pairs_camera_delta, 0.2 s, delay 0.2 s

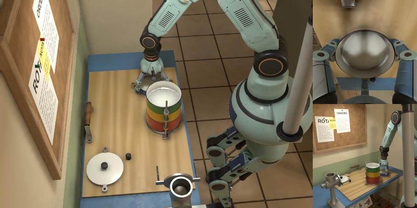R -18 -88 1472, 0 65 76, -91 -31 27, 125, tips 0 -70 148, 61 35 148, -61 35 148. Base. Camera 1095, 0 -65 -76

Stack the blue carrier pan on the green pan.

position x=-14 y=-23 z=-37 rotation rx=+0.0 ry=-1.5 rz=-2.6 grip=-15 thumb thumb_x=+0 thumb_y=+14 thumb_z=+2 index index_x=-22 index_y=-12 index_z=+3 middle middle_x=+21 middle_y=-12 middle_z=+3 | base forward=+0 left=+0 turn_left=+0.0
